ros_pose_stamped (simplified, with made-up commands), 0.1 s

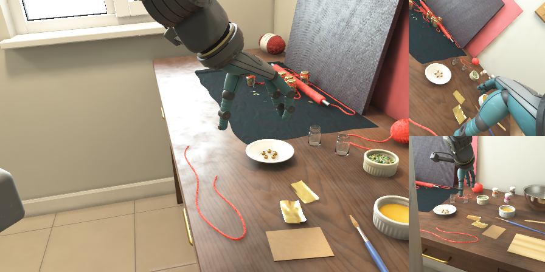R 439 -319 915, 1 0 -100, 79 -61 1, 81, tips 13 -10 103, 18 89 104, 3 89 105. Camera 1 -543 1135, 72 53 -45, 56 -82 -6
pose: {position: {x: 0.4388, y: -0.3192, z: 0.9153}, orientation: {x: 0.897, y: 0.442, z: 0.002, w: 0.003}}
gripper: {position: 0.0806}
thumb: {thumb_x: 0.0132, thumb_y: -0.0103, thumb_z: 0.1029}
index: {index_x: 0.0178, index_y: 0.0895, index_z: 0.1041}
middle: {middle_x: 0.0032, middle_y: 0.0891, middle_z: 0.1053}

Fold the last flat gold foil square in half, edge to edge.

finished: true
